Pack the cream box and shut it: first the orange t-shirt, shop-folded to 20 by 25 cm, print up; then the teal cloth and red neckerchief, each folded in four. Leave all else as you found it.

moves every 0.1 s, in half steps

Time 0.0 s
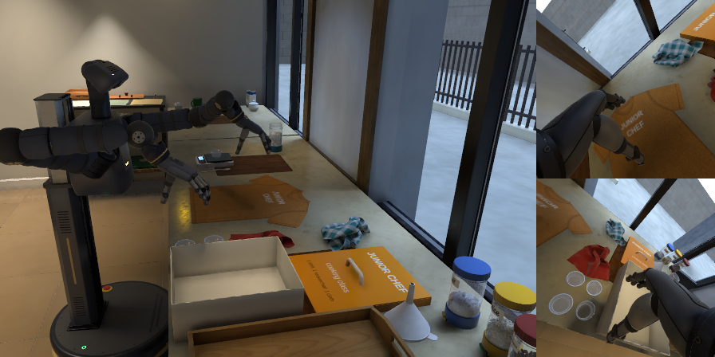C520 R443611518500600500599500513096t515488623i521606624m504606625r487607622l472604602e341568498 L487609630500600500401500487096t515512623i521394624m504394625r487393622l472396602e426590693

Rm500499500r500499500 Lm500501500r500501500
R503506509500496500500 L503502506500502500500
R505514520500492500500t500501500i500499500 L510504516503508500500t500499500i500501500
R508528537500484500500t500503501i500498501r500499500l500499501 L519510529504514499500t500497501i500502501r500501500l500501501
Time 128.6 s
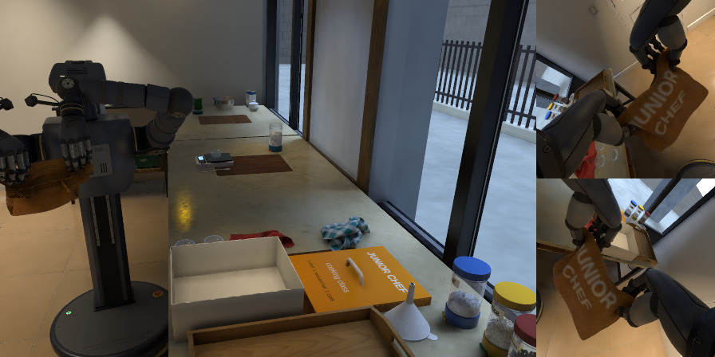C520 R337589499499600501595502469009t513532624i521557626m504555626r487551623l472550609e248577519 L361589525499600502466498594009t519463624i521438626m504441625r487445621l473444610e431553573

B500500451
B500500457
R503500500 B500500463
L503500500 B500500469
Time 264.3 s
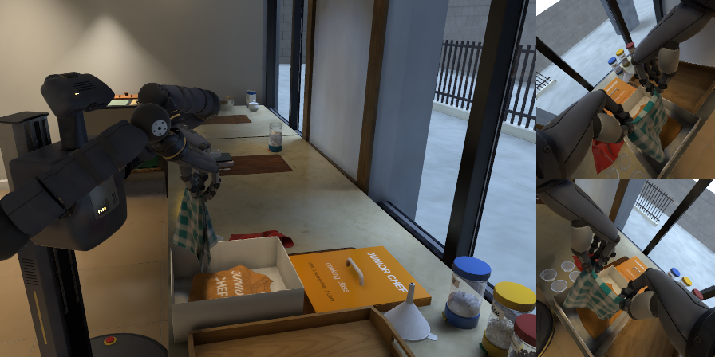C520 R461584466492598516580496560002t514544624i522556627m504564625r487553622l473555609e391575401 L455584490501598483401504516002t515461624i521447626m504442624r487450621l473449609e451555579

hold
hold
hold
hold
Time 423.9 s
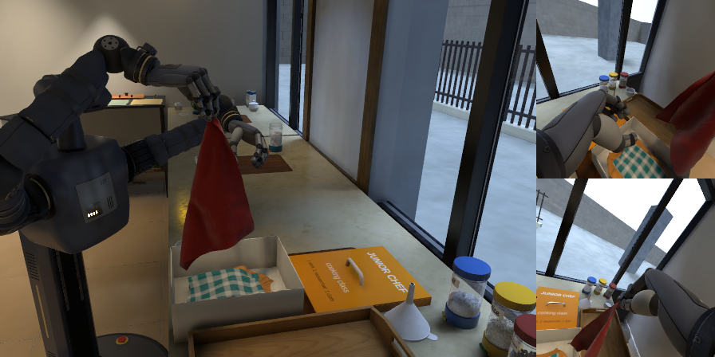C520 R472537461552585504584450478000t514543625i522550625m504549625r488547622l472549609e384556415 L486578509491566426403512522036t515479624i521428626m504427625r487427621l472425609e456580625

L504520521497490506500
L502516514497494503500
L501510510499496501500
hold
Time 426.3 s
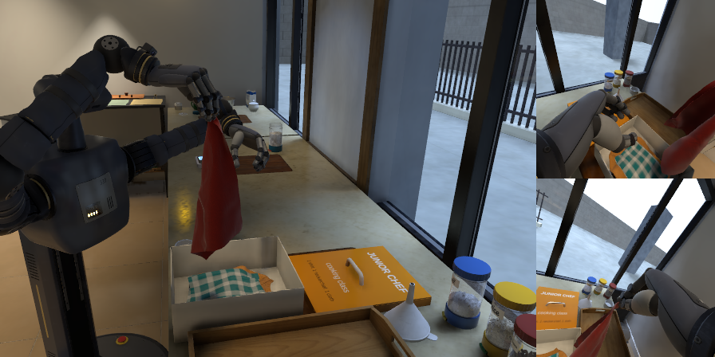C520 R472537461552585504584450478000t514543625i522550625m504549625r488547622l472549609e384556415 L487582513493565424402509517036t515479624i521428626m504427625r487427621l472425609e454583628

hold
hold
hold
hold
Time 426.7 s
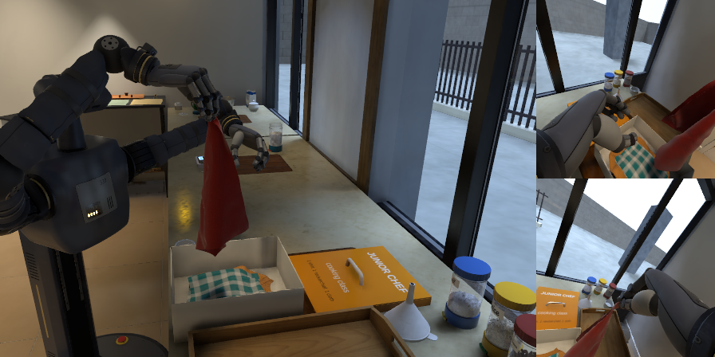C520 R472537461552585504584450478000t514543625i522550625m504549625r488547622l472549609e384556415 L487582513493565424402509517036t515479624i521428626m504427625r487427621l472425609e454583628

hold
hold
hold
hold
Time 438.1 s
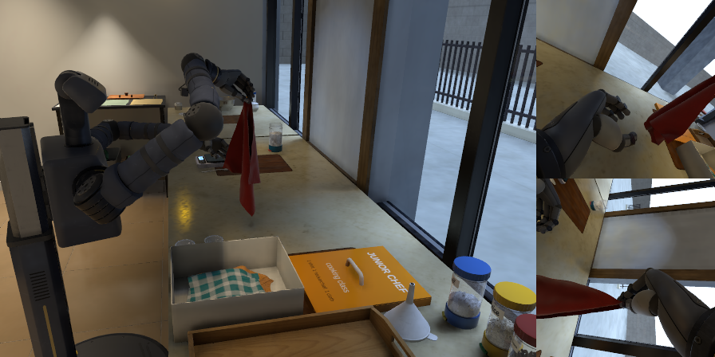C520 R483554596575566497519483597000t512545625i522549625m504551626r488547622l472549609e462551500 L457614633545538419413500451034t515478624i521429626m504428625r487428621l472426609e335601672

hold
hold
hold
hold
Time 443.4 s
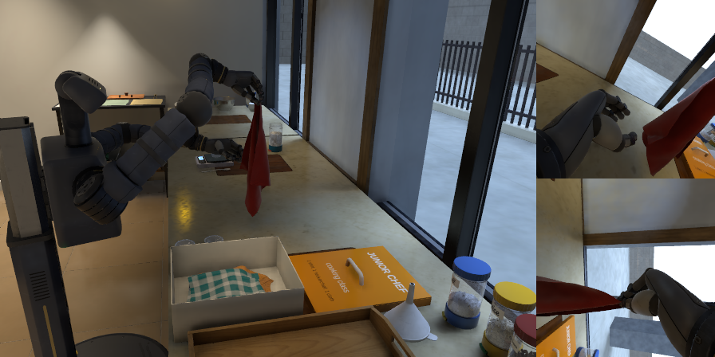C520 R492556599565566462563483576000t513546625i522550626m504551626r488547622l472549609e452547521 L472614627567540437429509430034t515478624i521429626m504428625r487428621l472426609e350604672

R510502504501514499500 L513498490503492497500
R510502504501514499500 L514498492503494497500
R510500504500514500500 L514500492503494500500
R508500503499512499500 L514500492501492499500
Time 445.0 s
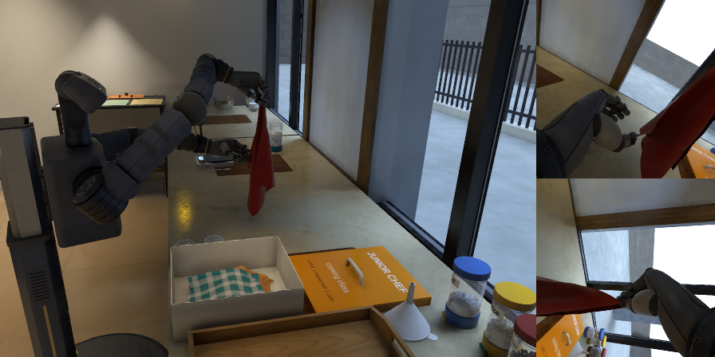C520 R496557600556566450576483562000t513546625i522551626m504551626r488547622l472549609e447549532 L479613624574540446437514423034t515478624i521429626m504428625r487428621l472426609e358608670

hold
hold
hold
hold
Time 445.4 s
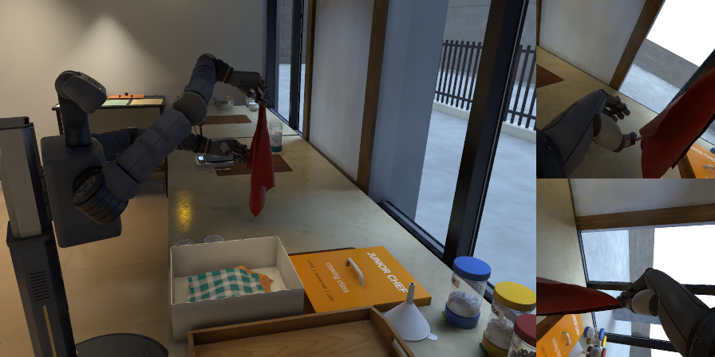C520 R496557600556566450576483562000t513546625i522551626m504551626r488547622l472549609e447549532 L479613624574540446437514423034t515478624i521429626m504428625r487428621l472426609e358608670

hold
hold
hold
hold
hold
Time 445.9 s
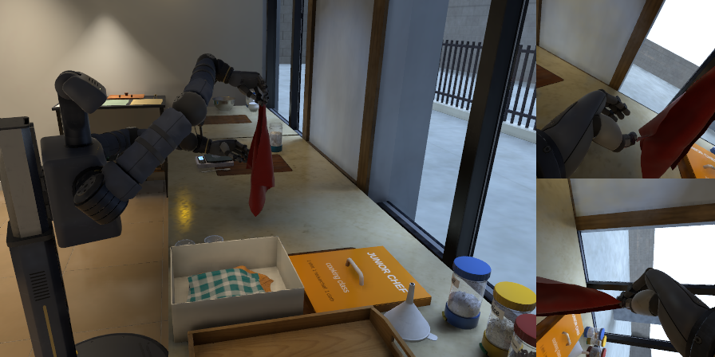C520 R496557600556566450576483562000t513546625i522551626m504551626r488547622l472549609e447549532 L479613624574540446437514423034t515478624i521429626m504428625r487428621l472426609e358608670

hold
hold
hold
hold
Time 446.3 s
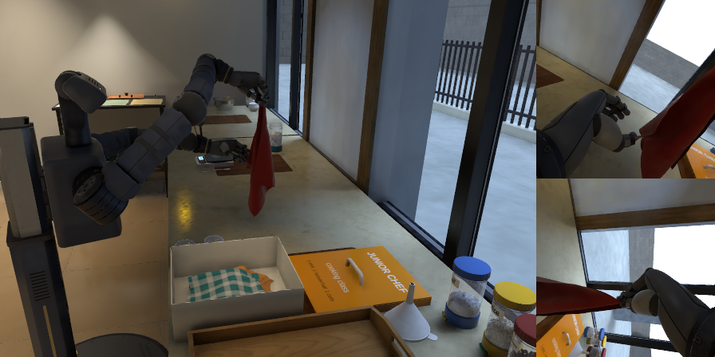C520 R496557600556566450576483562000t513546625i522551626m504551626r488547622l472549609e447549532 L479613624574540446437514423034t515478624i521429626m504428625r487428621l472426609e358608670

hold
hold
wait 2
L499502493501496499500
L499506487501492499500
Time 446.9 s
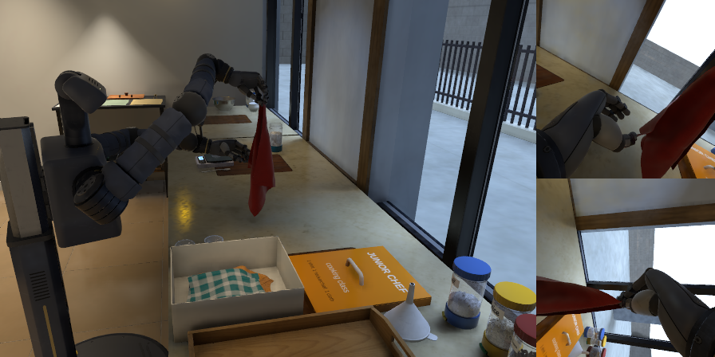C520 R496557600556566450576483562000t513546625i522551626m504551626r488547622l472549609e447549532 L478613623575540447438514423034t515478624i521429626m504428625r487428621l472426609e359609670

L498510480503488497500
L498510477504486493500
L499510473504482493500
L502510476504480493500i500501500r500502500l500502500e534526487
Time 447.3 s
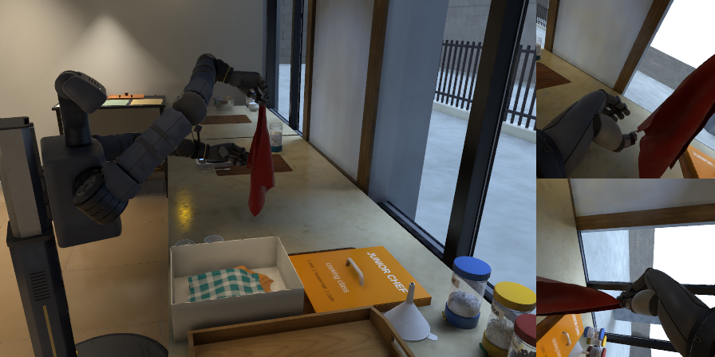C520 R495557600556566450576483562000t513546625i522551626m504551626r488547622l472549609e447549532 L478615619581539457447518417034t515478624i521429626m504428625r487428621l472426609e364614668

L506512478504484493500t500495499i500503499m500501499e536516485
L512512480503490494500t500497500i500503500m500503500r500503500l500503500e531514487
L517510486502494496500t500496500i500502500m500501500e529514487
L520510492501496499500t500499500i500502500m500502500r500502500l500502500e526512486
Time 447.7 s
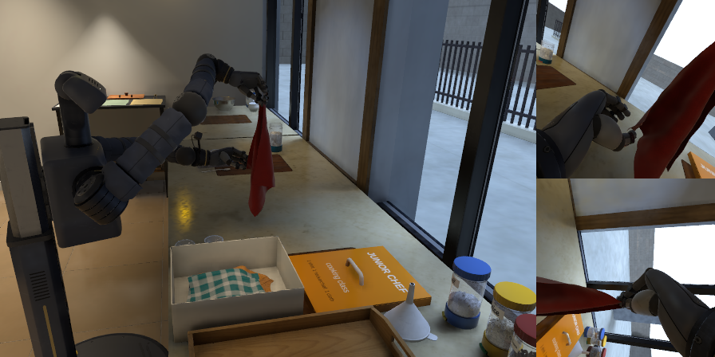C520 R496557600556566450576483562000t513546625i522551626m504551626r488547622l472549609e447550532 L480617616586536464455522414029t515475624i521431625m504430625r487431621l472428609e371617665

L520506495501496499500t500498500i500501500
L516504496t500493498i500504499m500502499
L508502500t500499500i500501500m500500501
L503500500t500494499i500503500m500501500
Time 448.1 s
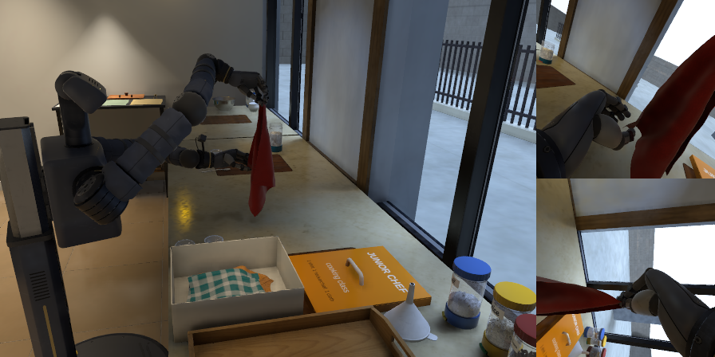C520 R496557600556566450576483562000t513546625i522551626m504551626r488547622l472549609e447549532 L484619615587536466457523413022t516470623i521434625m504432625r487432621l472430609e374619663

Lt501491498i500504499m500502500
Lt500503501i500499500m500501500
Lt499501501i500502500m500504500r500504500l500505500
Lt499502502m500504500
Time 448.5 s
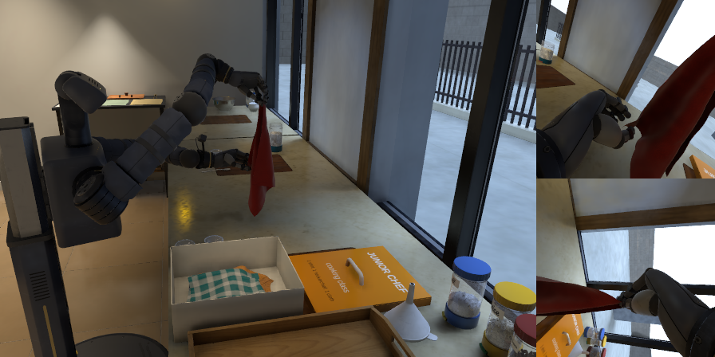C520 R496557600556566450576483562000t513546625i522551626m504551626r488547622l472549609e447550532 L484619615587536466457523413018t516467623i521436625m504433625r487432621l472430609e374619663

Lm500505500r500505500l500506500
Lt500496500i500503500m500505500r500505500l500506500
Lt500495500i500503500m500504500r500505500l500506500
Li500503500m500505500r500505500l501506500
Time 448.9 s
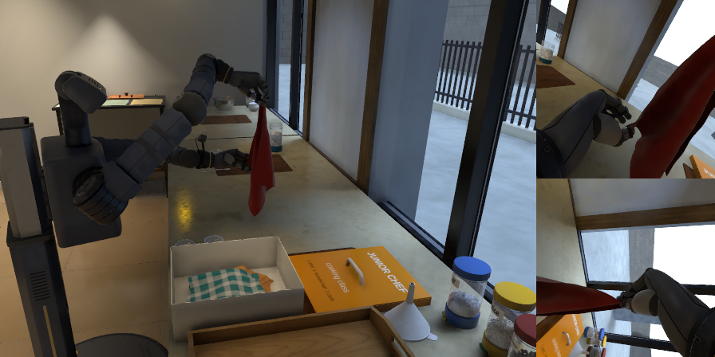C520 R496557600556566450576483562000t513546625i522551626m504551626r488547622l472549609e447550532 L484619615587536466457523413012t515466624i521439625m504439625r487439621l472439609e374619663

Lt500496500i500504500m500505500r500505500l501506500
Lt500496500m500505500r500505500l500506500
Lt500496500i500504500m500505500r500505500l500505500
Lt500495500i500504500m500505500r500505500l500506500
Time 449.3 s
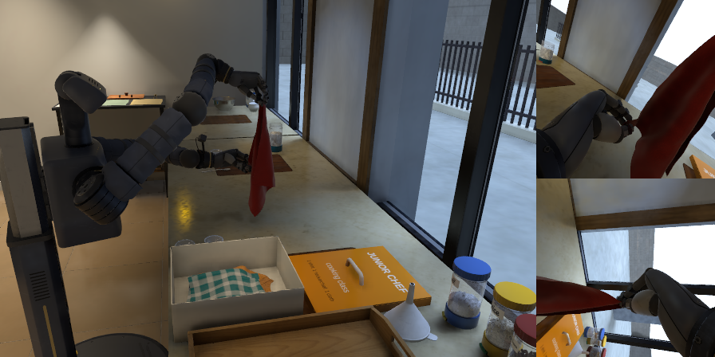C520 R496557600556566450576483562000t513546625i522551626m504551626r488547622l472549609e447550532 L484619615587536466457523413002t515461625i521443625m504445625r487445622l472446610e374619663

Lt500495500i500504500m500505500r500505500l500506500
Lt500494500i500504500m500505500r500505500
Li500505500m500506500r500505500
Li500506499m500506499
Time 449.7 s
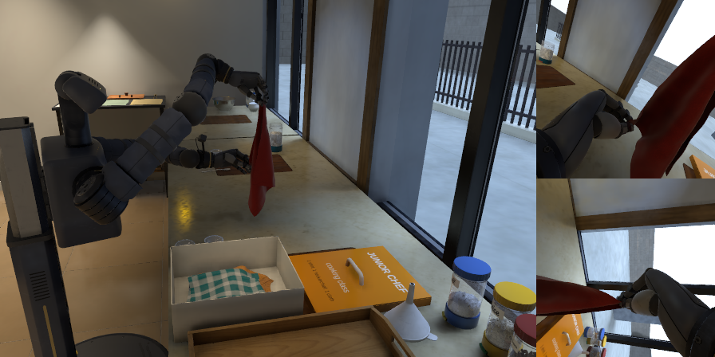C520 R496557600556566450576483562000t513546625i522551626m504551626r488547622l472549609e447550532 L484619615587536466457523413000t515460626i521445626m504448626r487450622l472451610e374619663

Lt500497499i500508499
Lt500493498i500505499
Lt500485496i499506498m501505497
Lt501479494i499508497m501506497
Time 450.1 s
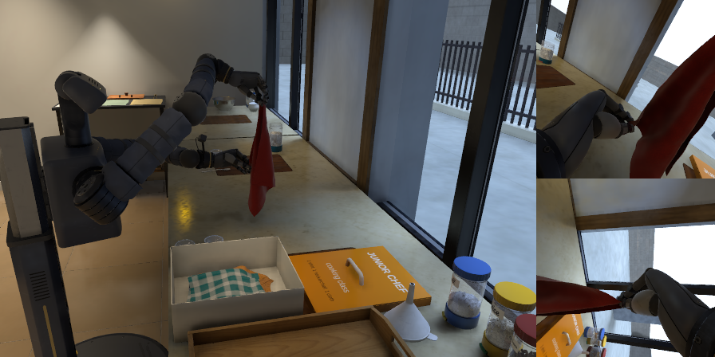C520 R496557600556566450576483562000t513546625i522551626m504551626r488547622l472549609e447550532 L484619615587536466457523413000t516461626i521447626m503451627r487453622l472452610e374619663

Lt501476492i499510496m501507497
hold
hold
hold
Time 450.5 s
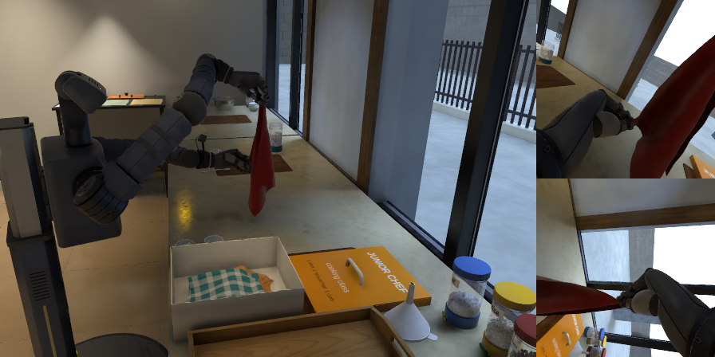C520 R496557600556566450576483562000t513546625i522551626m504551626r488547622l472549609e447550532 L484619615587536466457523413000t516456625i522445627m504453626r487453622l472452610e374619663

hold
hold
hold
R497498494503502503500 L501494504501502501500
R495494489507502504500 L503488509504504504500
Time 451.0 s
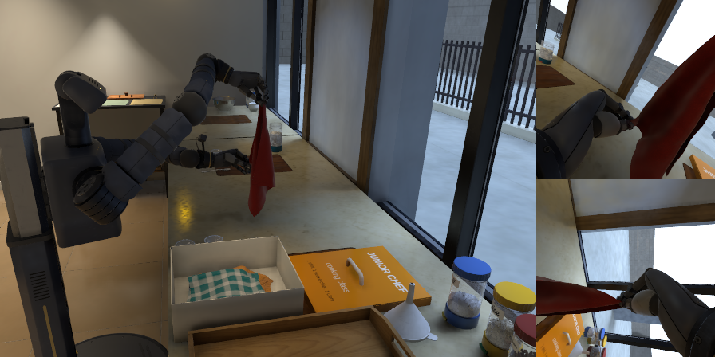C520 R495557600555567450577483562000t513546625i522551626m504551626r488547622l472549609e447549532 L484618615587536466456523413000t516456625i522445627m504453626r487453622l472452610e374618663

R490490484511504506500 L505484514507508507500
R486490480514504509500 L508480517510510510500
R485492476515504510500e508486470 L509476521510512513500
R485494476517504512500 L511474523511514514500
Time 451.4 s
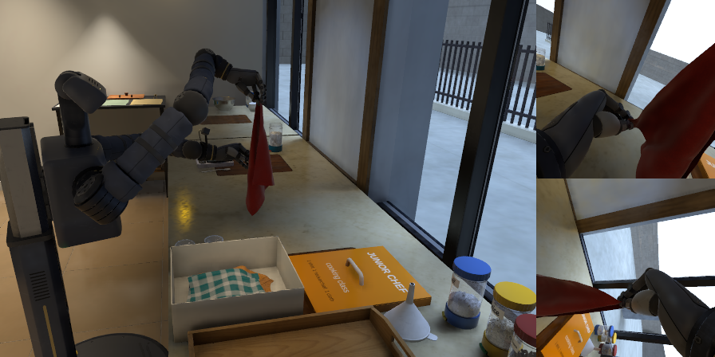C520 R493556596550574455579482558000t513546625i522551626m504551626r488547622l472549609e449547527 L486615619582544463449525418000t516456625i522445627m504453626r487453622l472452610e372612666

R484494474518506513500 L508474523512514513500
R484496474518506513500 L508476523512514513500
R485498476517506512500 L509478521512514513500
R485500476518506513500 L511476520512514513500
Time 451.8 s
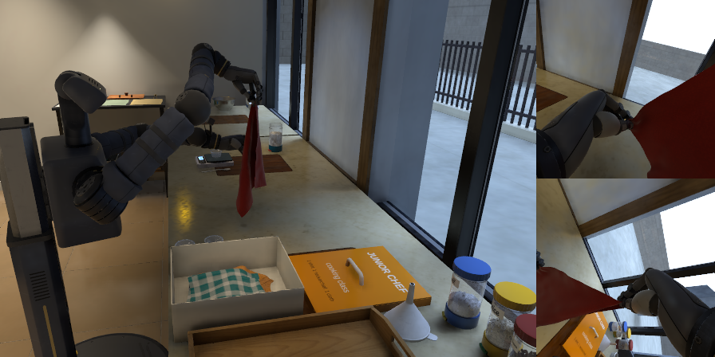C520 R489555591541584464583481553000t513546625i522550626m504551626r488547622l472549609e452546520 L488610623573555459438526426000t516456625i522445627m504453626r487453622l472452610e370602667

R484502477518506513500e511494465 L511478520511514514500
R484508477520504512500e508488459 L511480520511514514500
R484512477518504510500e511494459 L509480519512514513500
R485516478518506513500e518504464 L511480517512514513500e503456494
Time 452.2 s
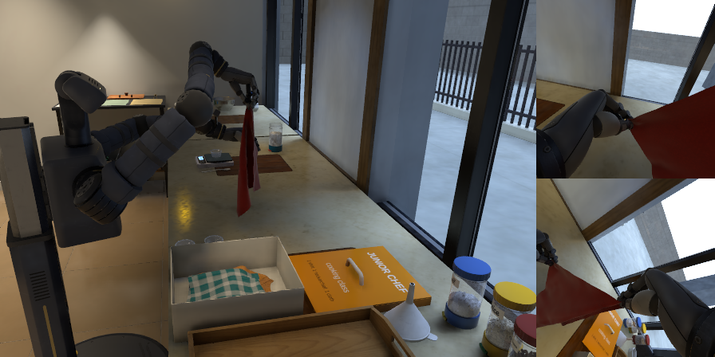C520 R485557587533591475586482547000t513546625i522550626m504551626r488547622l472549609e454545512 L489606628562566457428526435000t516455625i522445627m504453626r487453622l472452610e370594667

R486520480518506513500e519510465 L511482517512514513500e507458493
R486522480518506513500e514504462 L511482517512514513500e509464492
R485522481518504513500e508500459 L510482513512514513500
R483520483518504513500e509502461 L510480513512514513500
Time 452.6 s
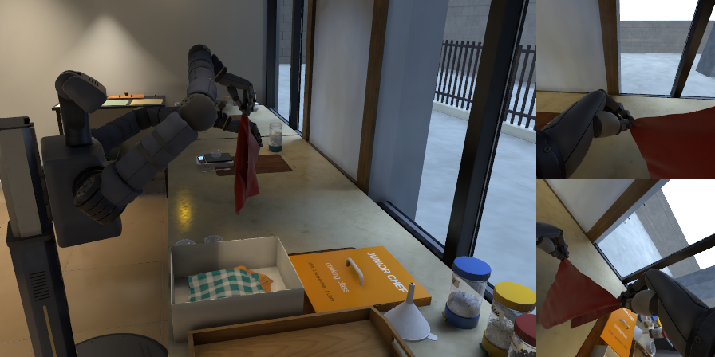C520 R482562583523596487590484541000t513546625i522550626m504551627r488547622l472549609e458546503 L491603631551575457419523446000t515454625i522444627m504455625r487453622l472452610e372586665

R483524483518506513500 L510482513512512513500
R485528484518506513500 L511482512512514513500
R486530486517504512500 L510482510512514513500
R486530486517504512500 L510482510511514514500
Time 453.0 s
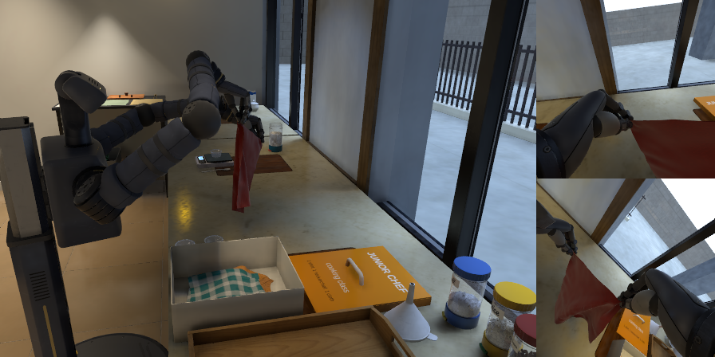C520 R478568580514599499592487536000t513546625i522550626m504551627r488547622l472549609e461550496 L493599634539583460412520456000t516453625i522444627m504455625r487453622l472452610e376582662

R488530487518506513500 L510480507512514513500
R488532490518506513500 L508480506512514513500
R486532491518504513500 L508482503511514512500
R487532493517504512500 L507482502511512512500
